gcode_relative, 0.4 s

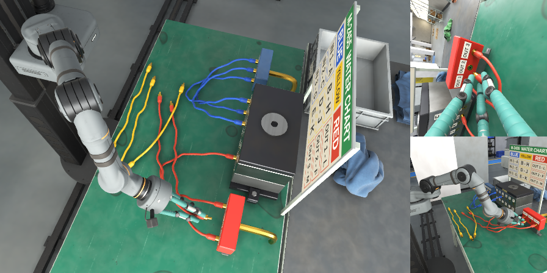R 693 -404 113, 82 -1 -58, -30 -86 -41, 21. Base. Camera 717 -647 1081, -6 48 -88, 97 23 6

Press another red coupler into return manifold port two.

G91 G1 X13.9 Y-0.4 Z-6.1 A0.1 B0.2 C0.1 S9.9
